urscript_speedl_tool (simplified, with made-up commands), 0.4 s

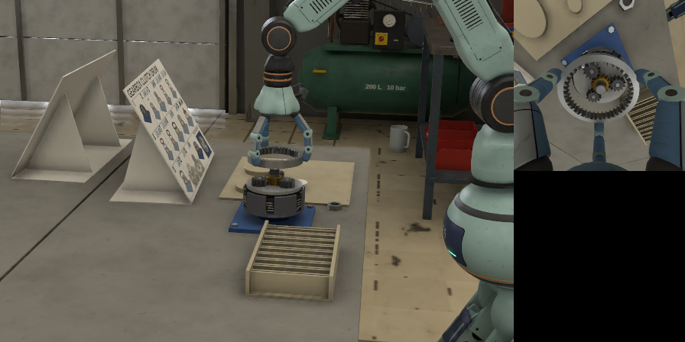R 47 498 1763, -1 100 1, 35 1 -94, 114, tips 0 -67 148, 56 31 147, -56 31 147. Base. Camera 644, 0 29 96, 100 -1 0

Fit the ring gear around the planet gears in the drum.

speedl(in_tool([-0.007, 0.012, 0.045, 0.00, 0.00, 0.00]), a=5)
rq_move(78)
set_thumb([0.000, 0.000, 0.000])
set_index([0.000, 0.000, 0.000])
set_middle([0.000, 0.000, 0.000])
set_base([0.000, 0.000, 0.000])
